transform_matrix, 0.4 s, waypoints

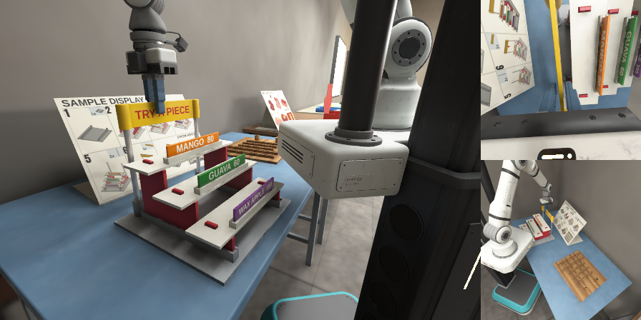R 122 519 1049, 0 0 -100, -63 -77 0, 16. Base. Camera -419 397 1100, 94 -13 -32, -14 -99 1
matrix: 0.775 -0.632 0.003 0.122 -0.632 -0.775 0.000 0.519 0.002 -0.001 -1.000 1.049; gripper: 0.016
base: 0.000 0.000 0.000

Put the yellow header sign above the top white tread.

matrix: 0.775 -0.632 0.003 0.115 -0.632 -0.775 0.000 0.509 0.002 -0.002 -1.000 1.084; gripper: 0.056
